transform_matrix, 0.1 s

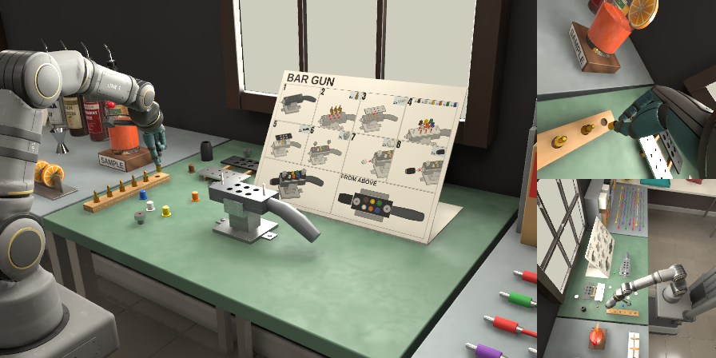R 540 190 843, 1 0 -100, 86 51 1, 0, tips 13 32 105, 13 47 106, 5 37 60. Base. Camera -268 -822 1284, 72 59 -37, 62 -78 -5
matrix: -0.506 0.862 0.012 0.540 0.862 0.507 -0.003 0.190 -0.008 0.009 -1.000 0.843; gripper: 0.000; thumb: 0.013 0.032 0.105; index: 0.013 0.047 0.106; middle: 0.005 0.037 0.060
base: 0.000 0.000 0.000

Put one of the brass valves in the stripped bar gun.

matrix: -0.521 0.853 0.039 0.535 0.853 0.522 -0.010 0.138 -0.029 0.028 -0.999 0.864; thumb: 0.013 0.035 0.104; index: 0.014 0.045 0.105; middle: 0.005 0.037 0.059
